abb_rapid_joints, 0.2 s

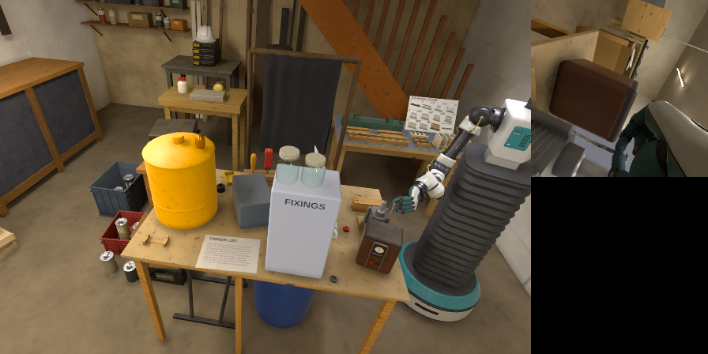R joints 11 14 94 -20 -38 -44, 576 -412 190, 49 -80 -35, 85 52 -2, 0, tips 18 37 106, 19 51 108, 7 45 63, -10 43 56, -22 42 51. Torso joints 410. Base. Camera 1763 -425 1038, -72 -39 -57, -51 86 5
MoveAbsJ [11.4,13.5,94.4,-20.0,-38.0,-44.3], vmax, fine, tool0;
g_MoveTo 0.0;
Set_thumb [17.6,37.2,106.3];
Set_index [19.1,51.1,108.0];
Set_middle [6.8,44.8,62.9];
Set_ring [-10.0,43.2,55.9];
Set_little [-21.9,42.1,50.9];
Set_torso [410.0];
Set_base [0.0,0.0,0.0];

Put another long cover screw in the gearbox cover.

MoveAbsJ [11.7,14.1,94.5,-17.4,-38.6,-45.9], vmax, fine, tool0;
Set_thumb [17.7,42.2,104.2];
Set_index [20.0,45.9,104.3];
Set_middle [6.8,44.8,62.8];
Set_ring [-10.1,43.4,55.7];
Set_little [-21.4,41.7,50.9];
Set_base [0.2,0.1,0.0];
